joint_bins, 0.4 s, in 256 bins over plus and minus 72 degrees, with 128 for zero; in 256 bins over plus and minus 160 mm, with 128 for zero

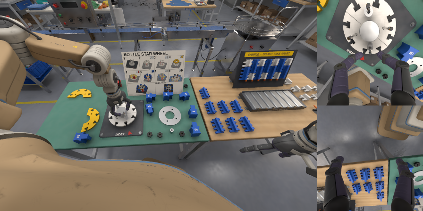R joints 110 58 -116 129 -76 2 58, 294 -347 171, 0 0 -100, -18 98 0, 126, tips 0 -74 146, 0 74 147. L joints 100 46 -116 118 -70 -4 -49, 330 303 122, 1 1 -100, 87 -49 0, 34, tips 0 26 146, 0 -25 146. Torso joints 582. Base. Head 17 54. Camera 87 21 621, 55 17 -81, 30 -96 0

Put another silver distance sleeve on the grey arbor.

129 128 128 128 128 129 128 255 128 128 128 128 128 128 133 113 129 133 127 130 123 73 128 128 128 128 128 128 126 128 128 128 128 128
